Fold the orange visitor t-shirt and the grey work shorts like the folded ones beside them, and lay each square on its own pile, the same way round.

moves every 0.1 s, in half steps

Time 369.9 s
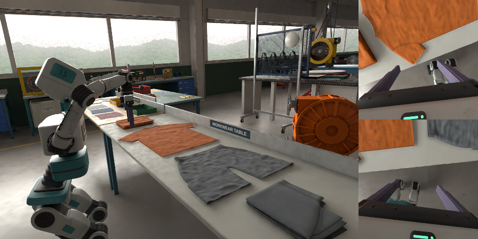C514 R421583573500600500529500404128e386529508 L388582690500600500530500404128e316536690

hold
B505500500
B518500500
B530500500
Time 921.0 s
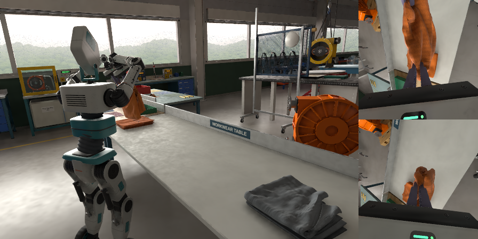C514 R396544724535589531435546440007e426500652 L366545758533589530434545440012e282524719

hold
hold
hold
hold
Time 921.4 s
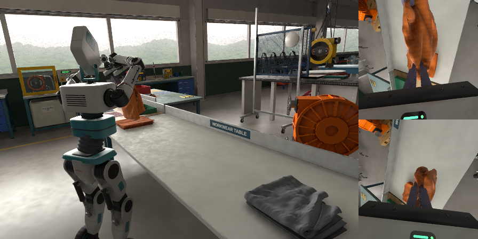C514 R396544724535589531435546440007e426500652 L366545758533589530434545440012e282524719

hold
hold
hold
hold
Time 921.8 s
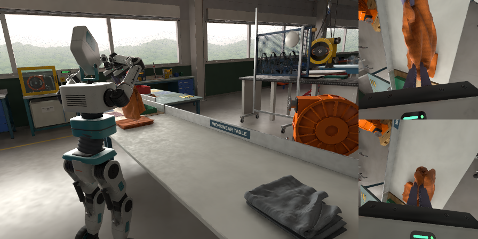C514 R396544724535589531435546440007e426500652 L366545758533589530434545440012e282524719

hold
hold
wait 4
R500500500
R501502502500498500500 L498500500500498500500
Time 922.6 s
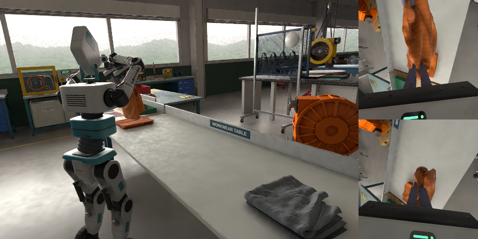C514 R396544724535589531435546440007e426500652 L366545758533589530434545440012e282524719

R503504505500494500500 L497502497500494500500
R504504507500492500500 L495504497502492499500
R506504512502490499500 L495504497502490499500
R507506514502486499500 L492506498502488499500
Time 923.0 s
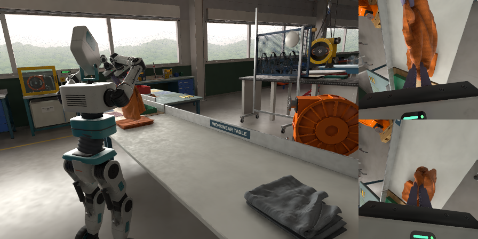C514 R397545726533588534439547437007e428501652 L365545757532589533438546436012e281524719

R508508516500484500500 L490508498502484499500
R510510519502482500500 L491510494502482499500
R510510521502480499500 L489510493502480500500
R509512523502478499500 L489510493502478499500
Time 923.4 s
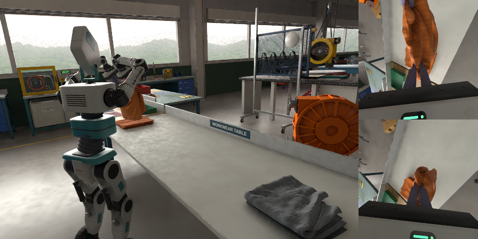C514 R399547730528588539448548429007e432503651 L363548756528588539448548429012e279525719

R509512525502476499500 L489510493502476499500
R509512525502474499500 L489512493502476499500
R508512527502474499500 L489510493502476499500
R508512527502476500500 L490510491500474498500
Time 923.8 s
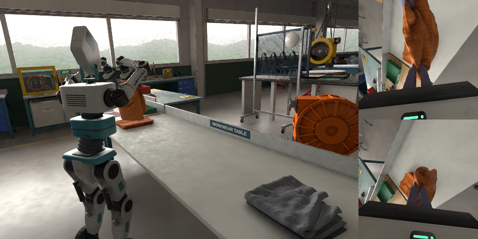C514 R401550735521587545463550422007e437506651 L361550755521587545462550422012e279525719

R508510529502476500500 L492512490500474500500
R508510529502474499500 L494512490502474500500
R506510528502474499500 L494510490502474499500e509488498
R504512528502474499500 L494510490502476499500e507480496
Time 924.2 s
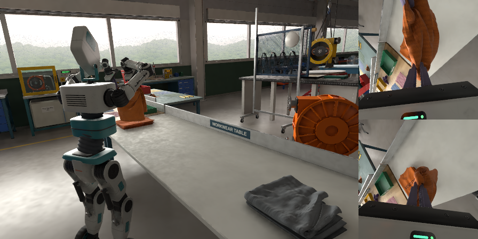C514 R403553742512586549479551417007e441511652 L359553753512586549479551417012e281524719

R502510527502476499500 L494510490502476500500e508476494
R502512527502476500500 L496512489502474500500e512472493
R501512529502474500500 L498512489502474500500e514470491
R501510529504474501500 L498510489502476500500e515468489
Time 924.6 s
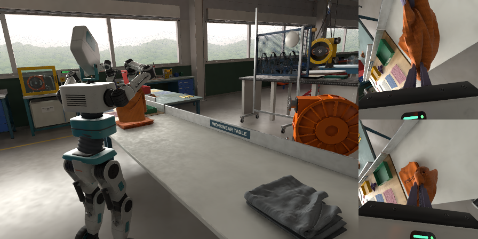C514 R403555748503586552495552415007e443515653 L358555751503585552495552415012e284518717

R499510529504476499500 L498510489500476498500e519468488
R499512529502476499500 L501510488500474498500e521470489
R496512528502474500500 L502512490502474500500e525472489
R498510528502474500500 L502512490502476500500e529478492
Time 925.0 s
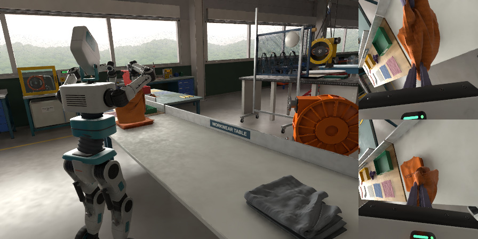C514 R403558754493585553511553416007e443520655 L358558748493585553511553416012e289511715

R496510528502474500500 L504510491502476500500e529480490
R494512527502474499500 L504510491502474500500e534476487
R494512527504476501500 L506510491502474500500e534474485
R496510528504478501500 L506510491502476500500e533474483
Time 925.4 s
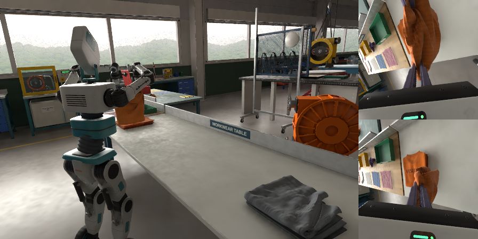C514 R402560760483584552526555420007e441524658 L359560746482584552526555421011e296506712

R493510523502478500500 L506510491502478500500e529484488
R493508521502480499500 L504508493502480499500e528494494
R493506519502482499500 L503508495500484500500e524494495
R494506515502486500500 L503508495500486500500e522492493
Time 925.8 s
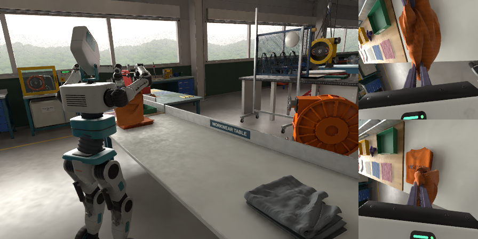C514 R400562765475583549538555426007e435527662 L360562745475583549538555426011e302504711

R495504511502490500500 L505504495502488500500e519490490
R496504509502492500500 L503502497502492500500
R498502508500494500500 L501502496500494500500e510492494
R499500504500496500500 L500502498
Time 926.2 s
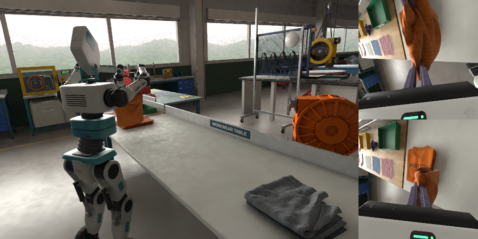C514 R400563767471583548542556429007e431528664 L361563744471583548543556429011e305502709

R498500501 L500500500500498498500
hold
hold
hold
